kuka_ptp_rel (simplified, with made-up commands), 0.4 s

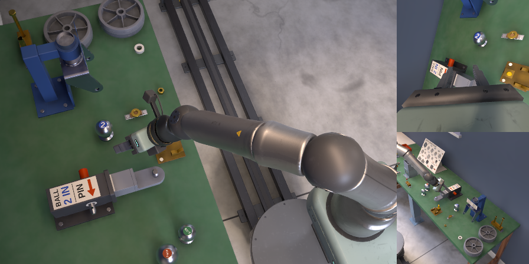R joints 1 33 -42 110 -89 -24 -40, 567 -329 172, 60 -27 -75, -79 -38 -48, 48. Torso joints 503. Base. Camera 600 132 1239, -19 -37 -91, -94 32 6

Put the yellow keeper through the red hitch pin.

PTP_REL {A1 -9.58, A2 0.95, A3 -9.03, A4 10.71, A5 29.55, A6 3.72, A7 -39.46}
GRIP(40.3)
